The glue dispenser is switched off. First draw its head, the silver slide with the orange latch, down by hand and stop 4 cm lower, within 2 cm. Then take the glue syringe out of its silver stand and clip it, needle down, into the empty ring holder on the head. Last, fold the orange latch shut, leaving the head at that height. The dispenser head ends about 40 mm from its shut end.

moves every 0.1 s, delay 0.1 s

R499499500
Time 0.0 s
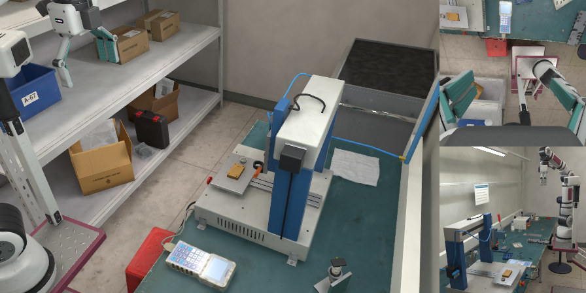C537 R431580417500600500462500407120e367564377

R502502502500500499500
R507507505499499498500
R515514509499499496500
R524521513498499494500
R530527516498499493500
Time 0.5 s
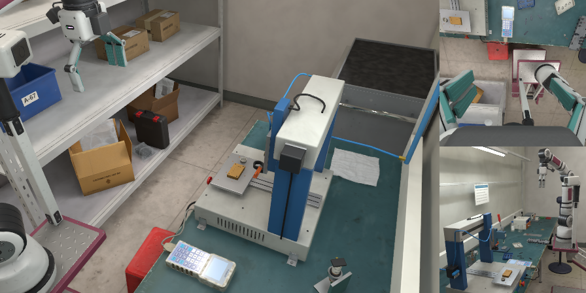C537 R436585420504600499463501407120e368564378

R533531518498498492460
R534532519497498491460
R535532520497498491460
R536531520498499491460
R537532520498499490460
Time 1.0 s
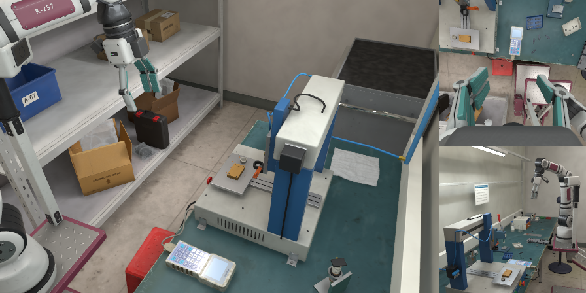C537 R455603431518598494466501406071e374565382

R536531520498498490460
R535531519498498491460
R535531519497498491466
R536532520497498491500
R537532521498498490500
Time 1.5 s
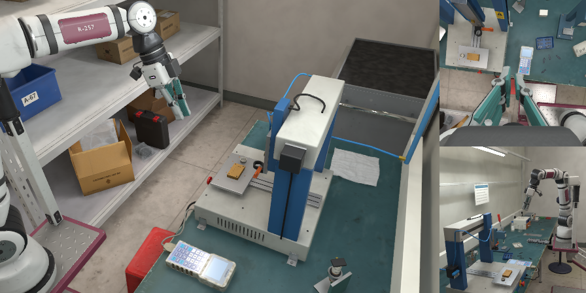C537 R474621441534594490469501405000e385567390

R536532520498498490500
R536532520498498491500
R536531520498498491500
R536531520498498490500
R535531520497498490500
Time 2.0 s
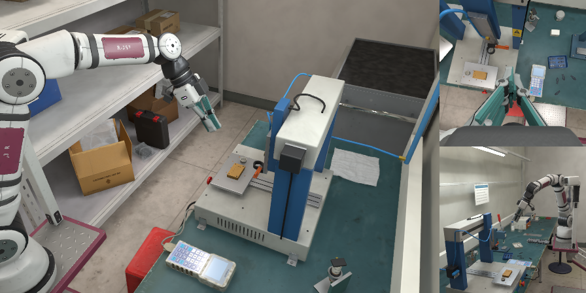C537 R495640453548587487472501404000e399572401

R536532520497498491500
R535532520498499491500
R533529518498499491500
R531528517498498491500
R526522513498498493500
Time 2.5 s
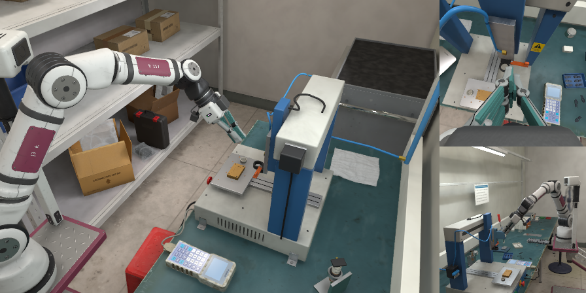C537 R514658464561577484475500403000e412584416

R518515510499499494500
R511509506
R506504504500499498500
R503501500
R500499499500500499500
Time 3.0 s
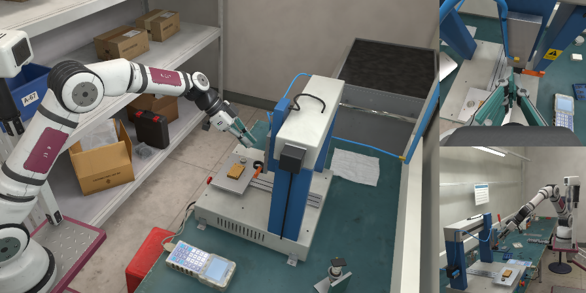C537 R522665468567573484476500403000e418591423

R499498499
hold
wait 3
R498496499
hold
R498497499
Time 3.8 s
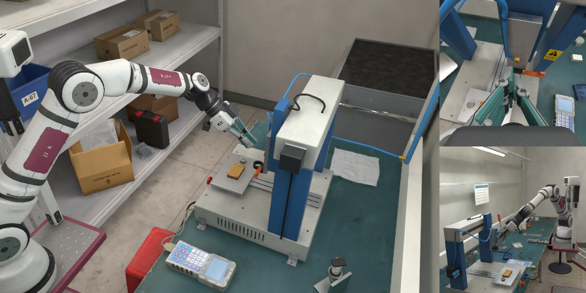C537 R522665468567572484476500403000e418591423

hold
hold
R503505498
R508512496
R513519494
R514523494500501499500
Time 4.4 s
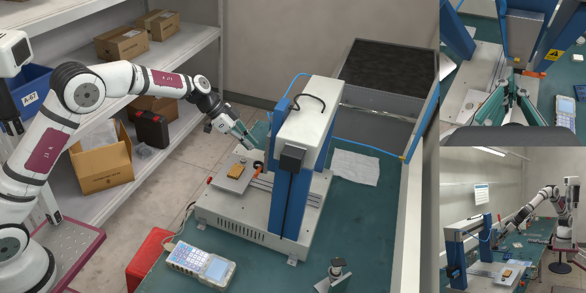C537 R523668467567572484476500403000e419593424

R510522496
R504519498
R500518499
R499517500
R499518500
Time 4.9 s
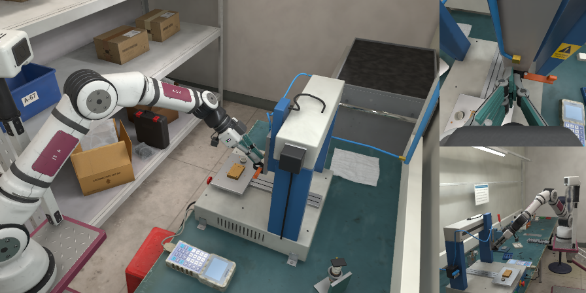C537 R528680465568572483475500403000e423599427

R499516500
R498509499
hold
hold
hold
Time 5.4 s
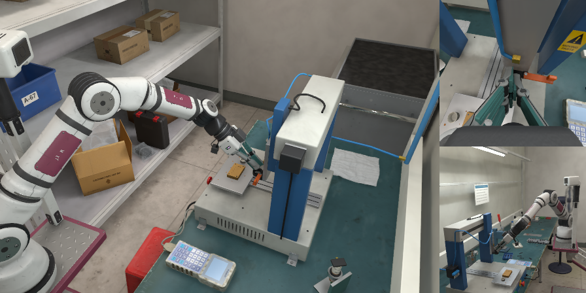C537 R528687465568572483475500403000e424601429

R495493499500500501500
R490487497500499502500
R482483485501498505500
R475485470502497508500
R475488458502496509500
R478492452502495509500
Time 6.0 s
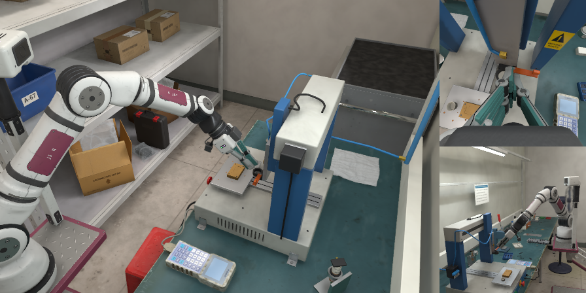C537 R521682459563576486478500402000e420592421

R486498447501495509500
R495503446501496508540
R504508446501496507540
R512510448501495506540
R519514450500495504540
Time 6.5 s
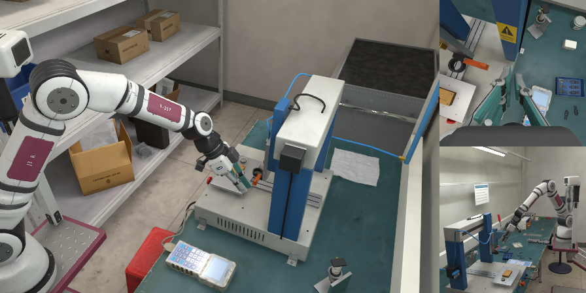C537 R516682432552585493487500401015e419582401

R525516453500496503520
R529516460500496502500
R533516462500495500500
R537517465500495498500
R540516469500495497500
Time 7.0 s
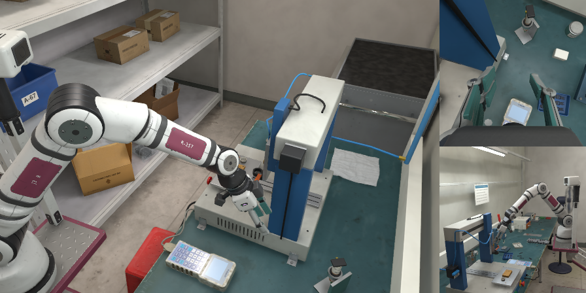C537 R531691408548588498496500400060e432589385

R543515474500495496500
R545515476500496495500
R547515480500496493500
R548513485500495492500
R548511488500495491500
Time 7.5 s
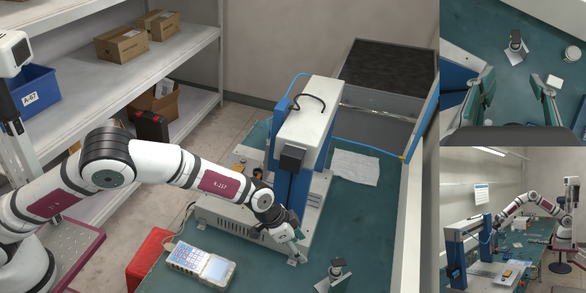C537 R555701394555584502504500400060e448606374

R544508493501496491500
R535505496501497492500
R525503499501498493500
R514499501500498495500
R508498502500499497500
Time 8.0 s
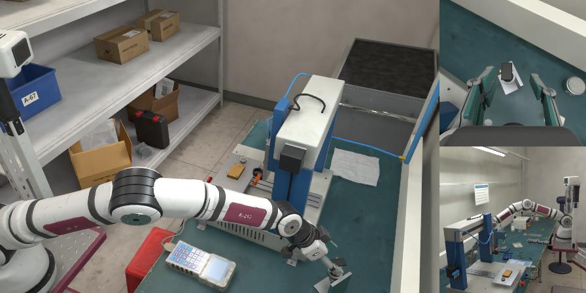C537 R577707389565576507511500401060e458624369

hold
hold
R499497500
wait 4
R499497501
hold
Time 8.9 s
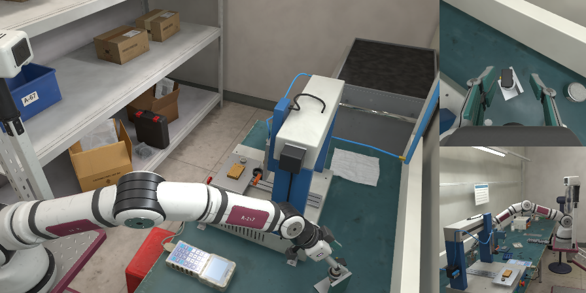C537 R579707390567574507511500401060e459627369

hold
hold
R501505504
R504512507500499500500
R505517508
R505517506
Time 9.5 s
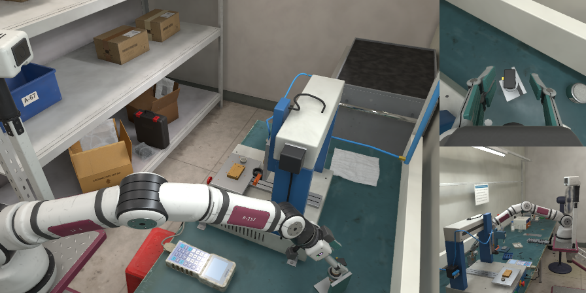C537 R580710392566574508512500401060e460629371

R502516504
R500512502
R499505500
hold
hold
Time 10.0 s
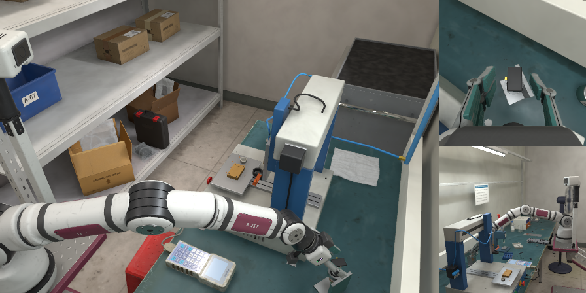C537 R582718394566574508512500401060e462636373

R499497500500500500460
R499497500500500500460
R499498500500500500460
R498498500500500500460
R498498500500500500490
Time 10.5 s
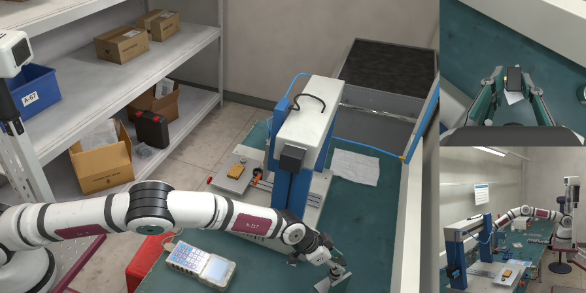C537 R582718394566574508512500401026e462636373

R499498499500500500490
R499498499500500500490
hold
hold
R499498500
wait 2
R499499500500494500500
R499499500500489500500
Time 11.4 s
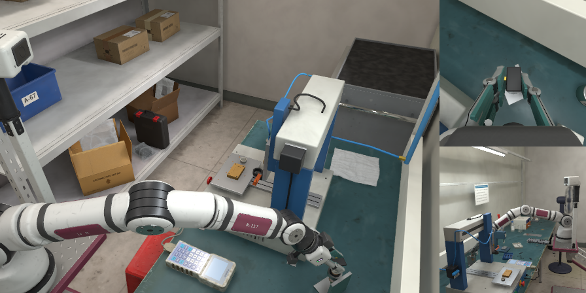C537 R582718394566574508512500401026e462636373

R499499498500486500500
R499499498500484500500
R499499498500483500500
R499499498500483500500
R499499499500483500500
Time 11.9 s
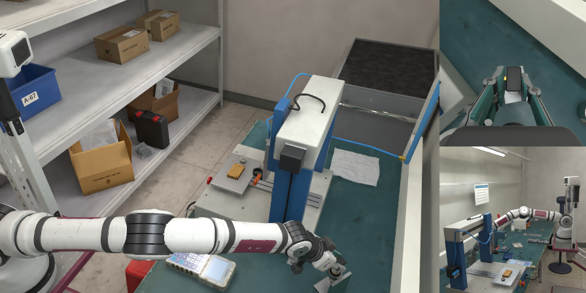C537 R582717394562574525537500407026e462644359

R499499498500484500500
R499499498500486500500
R499499498500489500534
R499499500500493500500
R499499500
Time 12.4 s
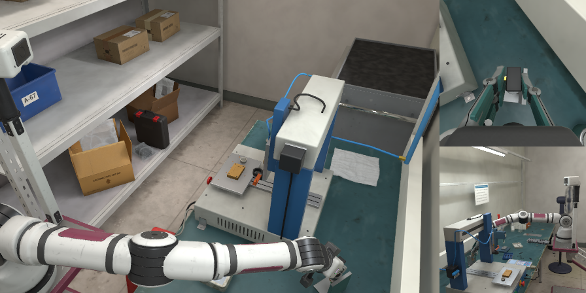C537 R582717393553574541561500420027e463656356

R499498500
hold
hold
R499498500500501500500
R499497500500506500500
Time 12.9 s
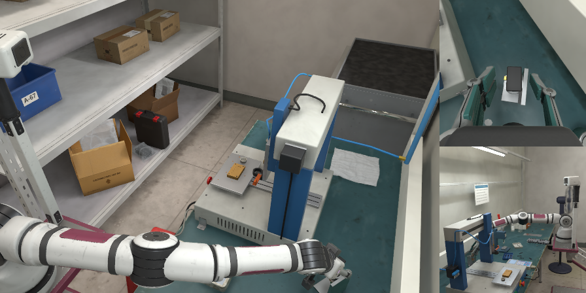C537 R582718393552574542562500422060e464658357

R499497500500511500500
R498497500500515500500
R498497501500517500500e497475503
R498496501500517499500
R498497501500517500500
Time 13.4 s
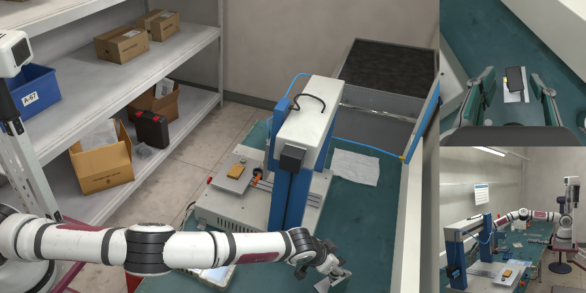C537 R582718393561574528542500409060e463648356

R498497501500518500500
R498497501500518500500
R498496500500518500500
R498497500500518500500
R498497501500518500500
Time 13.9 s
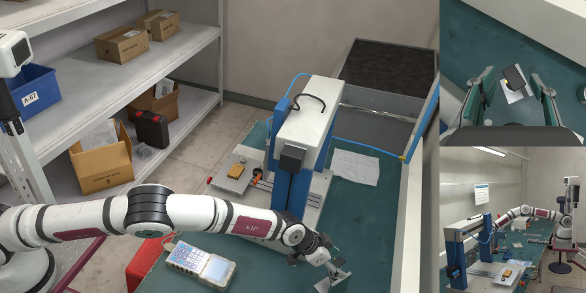C537 R581717393566574507510500401060e462636370

R498496501500518500500
R498496500499515500500
R498497500499512500500
R498498500500507500500
R499498501500503499500
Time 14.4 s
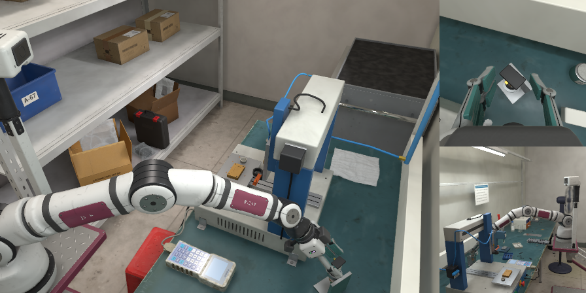C537 R581717394566575489483500401060e461635387

R499498499
hold
hold
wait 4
R498498498500501500500
R498498498500502500460
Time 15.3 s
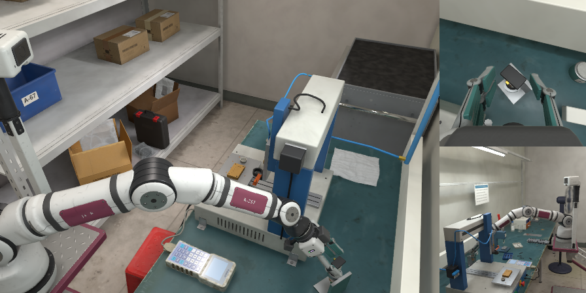C537 R581717394566574488482500402060e461635389

R499498499500501500460
R499498500500500500460
hold
hold
hold
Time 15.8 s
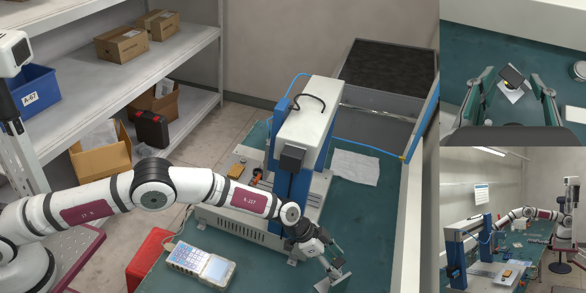C537 R581717393566574487480500402060e461635389

R499497500500500500460
R499498500500500500490
R499498500500500500490
R499498499500500500490
hold
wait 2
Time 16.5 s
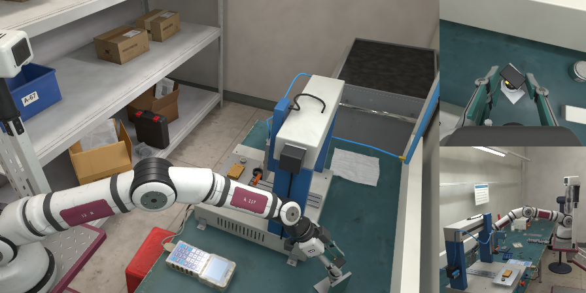C537 R581717393566574487481500402043e461635389

hold
R498489500
R498480500
R498472499501500499500
R498470497503500499500
R497466495505500498500
R492465492506500497500
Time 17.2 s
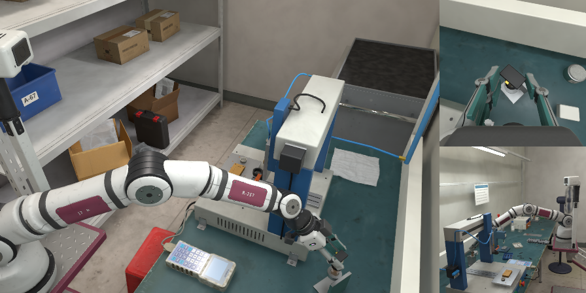C537 R580708393566574488481502402043e459628388

R476473496504499500500
R460482501502498503500
R452484509500498504500
R451482516499498505500
R451479521499498505500
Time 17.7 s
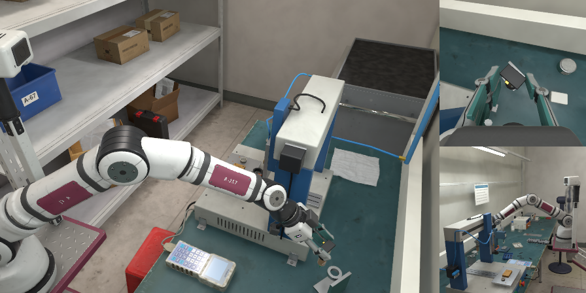C537 R566695393566575494483507402043e449607385

R453479524499498504500e470467510
R454477527498498503500
R457476529498499503500
R460476530499499503500
R460475533499498502500
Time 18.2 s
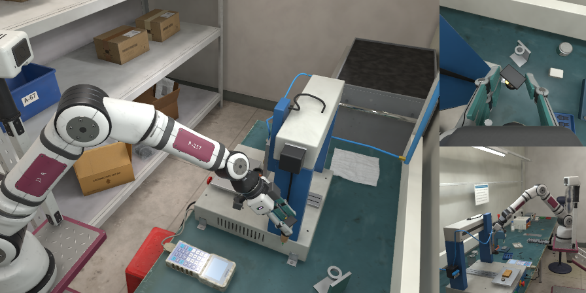C537 R542684406562579494486504401043e431589392

R462475535498498501500
R465476537498498500500
R467475539498498499500
R471476540498499499500
R477476543498499498500
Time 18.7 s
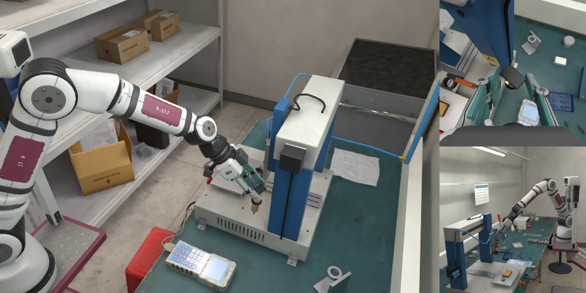C537 R522672425561579494490501401043e414579400

R482477547498498497500
R491480550498498496500
R501484551499498496500
R513490547499498496500
R521494539498498495500
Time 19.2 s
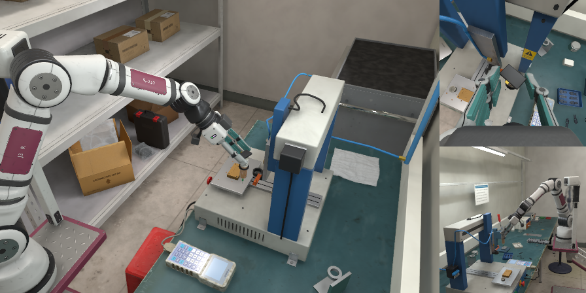C537 R515661451565575493493498400043e409579410

R521498529499498495500
R517499518500498496500
R511499508
R505498504500499499500
R502498501
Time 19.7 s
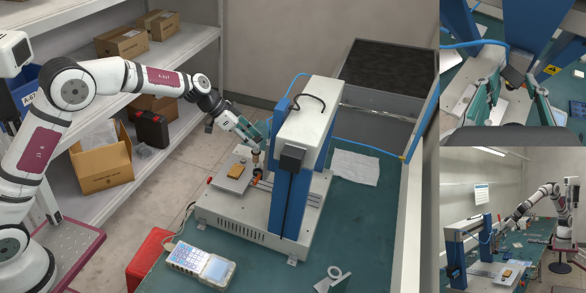C537 R525661465570571494495496400043e416588419

R500498500500500499500
hold
hold
R500504498
R502511498
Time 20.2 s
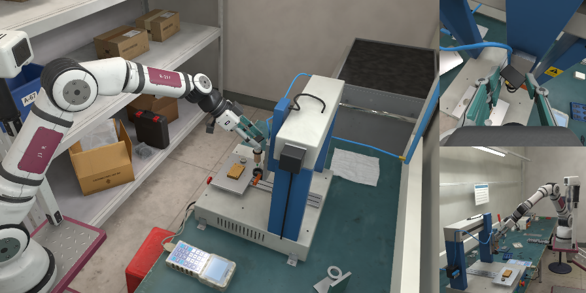C537 R526661466571571494495496400043e416588419

R502514498
R500512499
R498507499
R498503499
R499500499
